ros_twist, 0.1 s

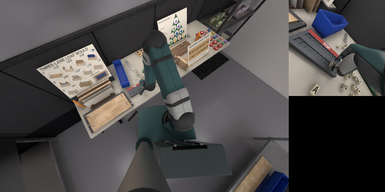R 438 163 43, 5 -5 -100, 89 45 2, 4, tips 18 33 123, 16 59 125, 6 45 62. Base. Head -3 68. Camera -3 170 893, 37 -2 -93, -5 -100 0

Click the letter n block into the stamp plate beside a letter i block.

twist: {linear: {x: 0.000, y: 0.002, z: 0.021}, angular: {x: 0.00, y: 0.00, z: 0.00}}
gripper: {position: 0.000}
thumb: {thumb_x: 0.000, thumb_y: 0.000, thumb_z: 0.000}
index: {index_x: 0.000, index_y: 0.000, index_z: 0.000}
middle: {middle_x: 0.000, middle_y: 0.000, middle_z: 0.000}
cmd_vel: {linear: {x: 0.000, y: 0.000}, angular: {z: 0.00}}
head: {pan: 0.00, tilt: 0.00}
